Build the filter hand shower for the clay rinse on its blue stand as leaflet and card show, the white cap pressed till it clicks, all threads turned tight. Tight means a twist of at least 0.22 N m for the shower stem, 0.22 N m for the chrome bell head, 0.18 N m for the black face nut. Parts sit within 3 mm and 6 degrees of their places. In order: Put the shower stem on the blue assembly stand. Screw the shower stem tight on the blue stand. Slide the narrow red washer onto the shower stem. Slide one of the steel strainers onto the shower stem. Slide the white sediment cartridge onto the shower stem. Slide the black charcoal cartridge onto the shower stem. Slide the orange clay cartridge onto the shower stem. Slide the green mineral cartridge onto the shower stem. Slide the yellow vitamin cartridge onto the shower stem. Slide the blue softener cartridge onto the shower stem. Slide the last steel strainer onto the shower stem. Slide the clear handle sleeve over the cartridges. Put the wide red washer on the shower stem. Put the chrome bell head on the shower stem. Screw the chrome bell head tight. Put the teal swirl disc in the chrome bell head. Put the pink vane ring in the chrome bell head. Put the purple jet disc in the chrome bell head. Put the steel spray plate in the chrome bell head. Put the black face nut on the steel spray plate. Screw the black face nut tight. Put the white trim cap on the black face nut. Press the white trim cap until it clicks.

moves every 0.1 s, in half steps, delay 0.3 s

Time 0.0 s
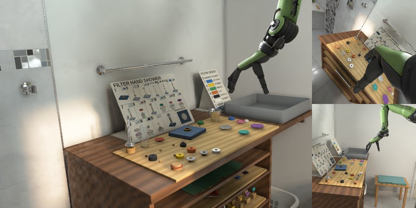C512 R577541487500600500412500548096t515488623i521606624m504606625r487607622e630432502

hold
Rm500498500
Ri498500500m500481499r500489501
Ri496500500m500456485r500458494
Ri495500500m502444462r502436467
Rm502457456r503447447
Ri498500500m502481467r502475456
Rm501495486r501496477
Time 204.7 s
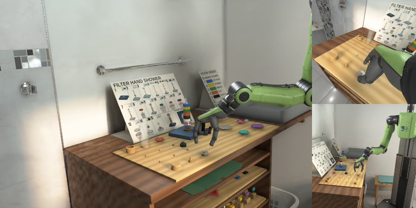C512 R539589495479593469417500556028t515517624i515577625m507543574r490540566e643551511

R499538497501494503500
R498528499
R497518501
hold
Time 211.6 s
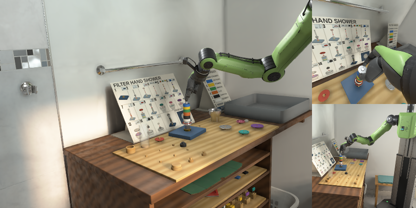C512 R531558559463593503508500600015t515525624i515566625m507544563r490543556e619530542

hold
hold
R515496496500506500500
R528492494500512500500
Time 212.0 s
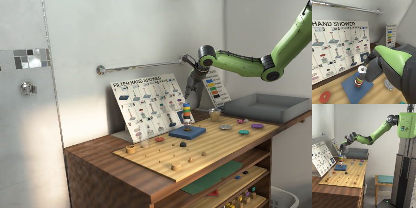C512 R531556559463593504511500599015t515525624i515566625m507544563r490543556e618529542

R534496494500512500500
R529504494500510500500
R518504495
hold
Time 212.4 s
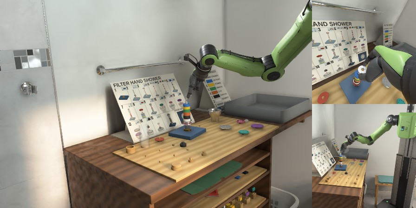C512 R534555559463593506516500599015t515525624i515566625m507544563r490543556e619529543

R500500500
hold
hold
hold
hold
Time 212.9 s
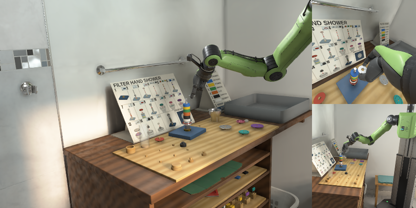C512 R537555558463593507519500598015t515525624i515566625m507544563r490543556e621529544

R490500502500496500500
R480500504500492500500
R473502505500490500500t502511498m500501500
R472504506500490500500
R480506504500492500500
R490508502500494500500
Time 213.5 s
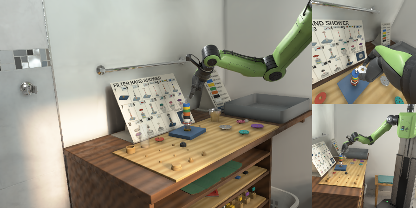C512 R535555559463593506516500599015t515525624i515566625m507544563r490543556e620529543

R496510500
R500514500500496500500
hold
R500504500
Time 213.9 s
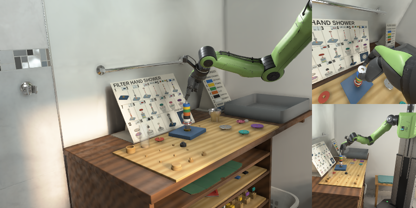C512 R531557559463593504511500599016t516525624i515566625m507545563r490543556e618529542

hold
hold
R500512500500496500500
R500524500500494500500
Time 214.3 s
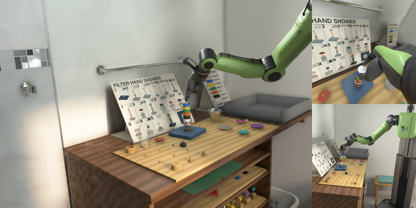C512 R531559560463593503509500600016t516525624i515566625m507545563r490543556e619530542

R500528500500494500500
R500520500500494500500
hold
R501504498
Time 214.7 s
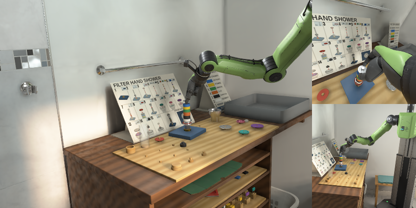C512 R531562560463593502506500600016t516525624i515566625m507545563r490543556e620530542

hold
R500500500t499511497
hold
Rt500508498i501492498
Rt500503500i500497500
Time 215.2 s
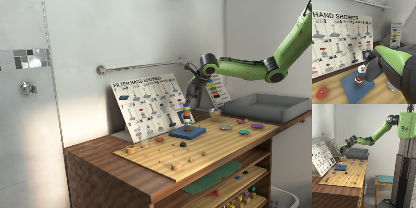C512 R531564559463593501504500600015t516525624i515566625m507545563r490543556e621531542

Rt501499500i500501500
Rt501498500i500502500
Rt501497500i500503500
Rt500496500i500504500
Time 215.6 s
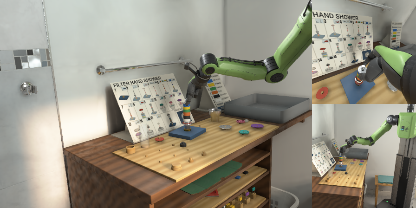C512 R531564559463593502504500600016t515525624i515566625m507545563r490543556e621531542

Rt500495500i500506500m500499505r500498504
Rt499497500m500499506r500499505
Rm499500506r500500506
Rm499500506r500499506
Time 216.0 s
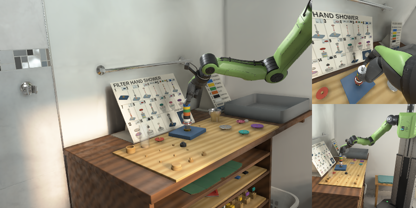C512 R531564560463593502504500600021t516522624i515570626m507545563r490543556e621531542

Rm500499505
Rm500499504r500498504
hold
hold
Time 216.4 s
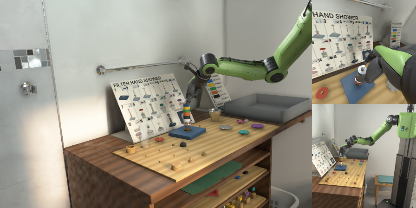C512 R531564560463593502504500600026t515519624i515574625m506544570r490542562e621531542

R490482493t500493500i500508500
R477464484500494500500
R451460465500478500500
R427468449500464500500i500502500
